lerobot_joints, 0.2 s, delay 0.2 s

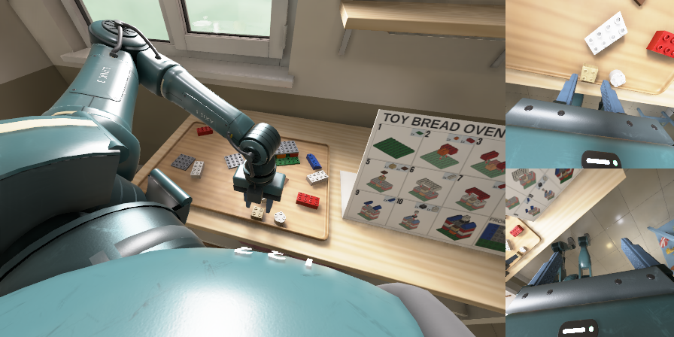R joints -21 137 35 106 -47 84 -143, 396 -264 329, 0 0 -100, 0 -100 0, 110. L joints 106 57 -125 137 -100 68 102, 300 206 63, -1 -1 -100, 39 -92 1, 44. Torso joints 368. Base. Head 40 48. Camera 90 51 495, 52 43 -74, 64 -77 0
{"right_j1.pos": -20.5, "right_j2.pos": 137.1, "right_j3.pos": 35.3, "right_j4.pos": 106.1, "right_j5.pos": -46.7, "right_j6.pos": 83.6, "right_j7.pos": -143.2, "right_grip.pos": 100, "left_j1.pos": 106.2, "left_j2.pos": 56.6, "left_j3.pos": -125.5, "left_j4.pos": 136.8, "left_j5.pos": -99.5, "left_j6.pos": 67.9, "left_j7.pos": 101.9, "left_grip.pos": 40, "t1.pos": 368.1, "forward.pos": 0.0, "left.pos": 0.0, "turn_left.pos": 0.0, "pan.pos": 39.9, "tilt.pos": 47.7}

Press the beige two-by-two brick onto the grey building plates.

{"right_j1.pos": -20.6, "right_j2.pos": 137.0, "right_j3.pos": 35.2, "right_j4.pos": 106.3, "right_j5.pos": -46.8, "right_j6.pos": 83.4, "right_j7.pos": -143.1, "right_grip.pos": 100, "left_j1.pos": 102.2, "left_j2.pos": 57.0, "left_j3.pos": -122.8, "left_j4.pos": 136.2, "left_j5.pos": -101.5, "left_j6.pos": 69.1, "left_j7.pos": 102.3, "left_grip.pos": 40, "t1.pos": 369.2, "forward.pos": 0.0, "left.pos": 0.0, "turn_left.pos": 0.0, "pan.pos": 39.9, "tilt.pos": 47.7}
